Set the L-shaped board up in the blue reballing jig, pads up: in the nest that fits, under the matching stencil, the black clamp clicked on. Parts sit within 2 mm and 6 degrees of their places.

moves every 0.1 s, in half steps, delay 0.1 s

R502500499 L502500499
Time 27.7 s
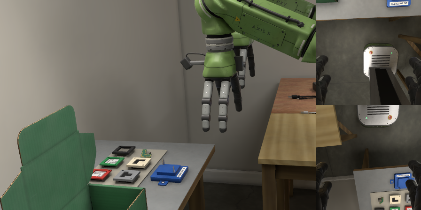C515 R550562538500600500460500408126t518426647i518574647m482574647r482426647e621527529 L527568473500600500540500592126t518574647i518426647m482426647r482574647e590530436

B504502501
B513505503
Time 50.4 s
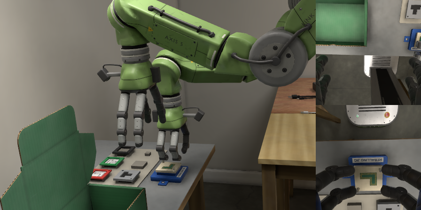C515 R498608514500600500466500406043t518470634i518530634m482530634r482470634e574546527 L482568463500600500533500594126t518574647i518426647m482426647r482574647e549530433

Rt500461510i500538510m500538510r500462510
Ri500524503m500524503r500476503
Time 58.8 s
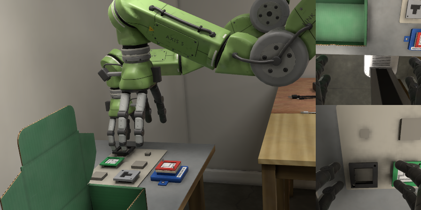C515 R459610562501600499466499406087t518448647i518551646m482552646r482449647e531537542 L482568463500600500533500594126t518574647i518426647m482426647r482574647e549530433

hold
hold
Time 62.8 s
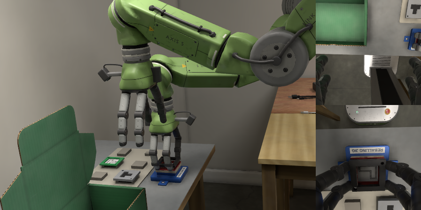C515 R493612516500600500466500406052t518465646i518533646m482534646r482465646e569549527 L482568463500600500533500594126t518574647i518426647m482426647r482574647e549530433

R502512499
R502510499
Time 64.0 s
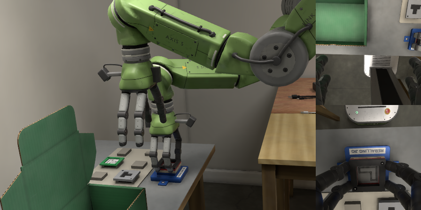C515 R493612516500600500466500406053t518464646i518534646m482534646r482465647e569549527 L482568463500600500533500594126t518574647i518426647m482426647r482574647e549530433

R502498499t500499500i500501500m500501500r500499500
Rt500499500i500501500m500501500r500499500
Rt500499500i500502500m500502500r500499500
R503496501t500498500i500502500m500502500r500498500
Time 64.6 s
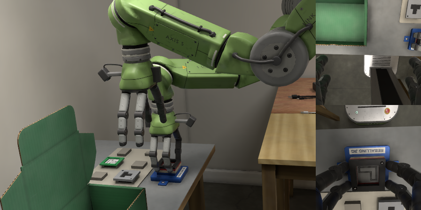C515 R493612516500600500466500406058t518462646i518536646m482537646r482463647e569549527 L482568463500600500533500594126t518574647i518426647m482426647r482574647e549530433

R508434497t500489500i500513500m500512500r500488500
R513416495m500509500
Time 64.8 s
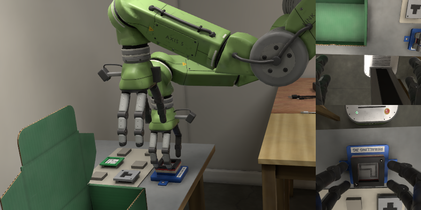C515 R493608516500600500466500406068t518457646i518541646m482541646r482458647e569548527 L482568463500600500533500594126t518574647i518426647m482426647r482574647e549530433

R523412492
R530420489
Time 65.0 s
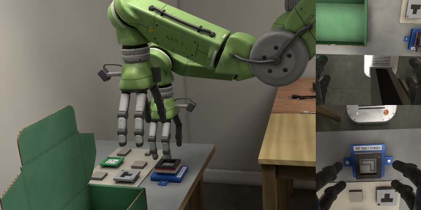C515 R494599516499600500466500406082t518451646i518549646m482548647r482451647e570546527 L482568463500600500533500594126t518574647i518426647m482426647r482574647e549530433

R530434489
R524450491
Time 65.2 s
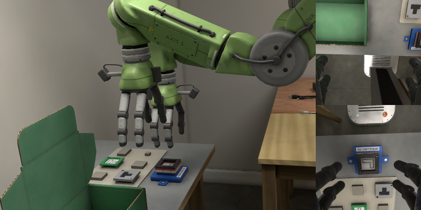C515 R497589514499600500466500406084t518450646i518550646m482550646r482450647e572542527 L482568463500600500533500594126t518574647i518426647m482426647r482574647e549530433

R515472495
hold
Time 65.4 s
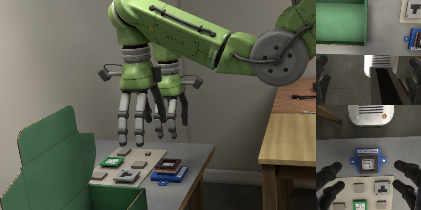C515 R499585514499600500466500406084t518450646i518550646m482550646r482450647e573541527 L482568463500600500533500594126t518574647i518426647m482426647r482574647e549530433

hold
hold
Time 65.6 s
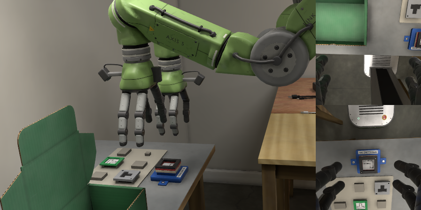C515 R500584513500600500465500406084t518450646i518550646m482550646r482450647e573540527 L482568463500600500533500594126t518574647i518426647m482426647r482574647e549530433

hold
hold
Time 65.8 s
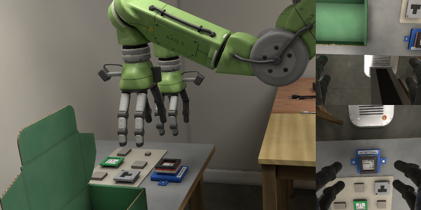C515 R499584513500600500466500406084t518450646i518550646m482550646r482450647e573540527 L482568463500600500533500594126t518574647i518426647m482426647r482574647e549530433

hold
hold
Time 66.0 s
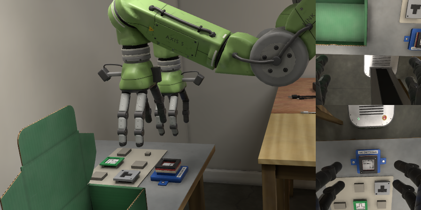C515 R499584513500600500466500406084t518450646i518550646m482550646r482450647e573540527 L482568463500600500533500594126t518574647i518426647m482426647r482574647e549530433

hold
hold
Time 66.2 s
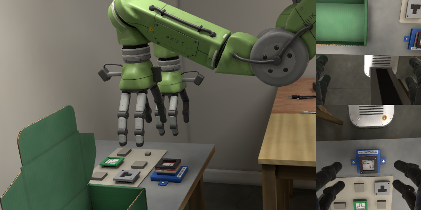C515 R500584513500600500466500406084t518450646i518550646m482550646r482450647e573540527 L482568463500600500533500594126t518574647i518426647m482426647r482574647e549530433

hold
hold
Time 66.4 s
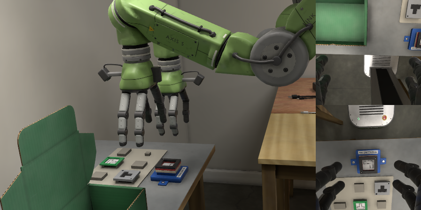C515 R500584513500600500466500406084t518450646i518550646m482550646r482450647e573540527 L482568463500600500533500594126t518574647i518426647m482426647r482574647e549530433

hold
hold
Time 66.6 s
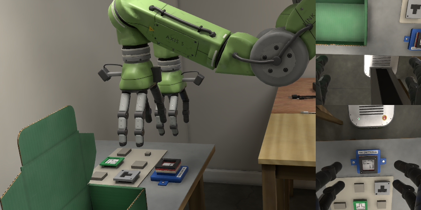C515 R500584513500600500466500406084t518450646i518550646m482550646r482450647e573540527 L482568463500600500533500594126t518574647i518426647m482426647r482574647e549530433

done
